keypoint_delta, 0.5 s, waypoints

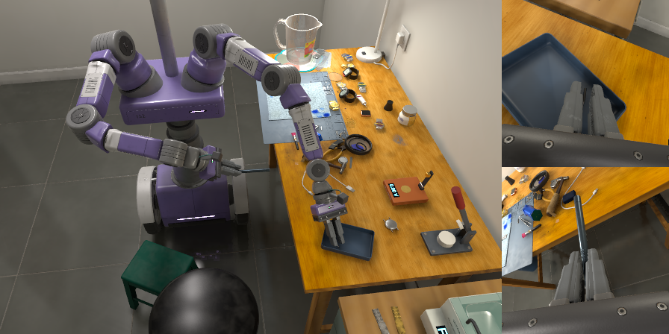R -64 929 815, 77 60 22, 1 34 -94, 10. L 244 1035 619, 26 65 -71, -94 0 -34, 14. Camera 1057, -1 75 67, 100 2 0

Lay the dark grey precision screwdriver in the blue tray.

R503499500497506491499498509 L500488500496500498504500502
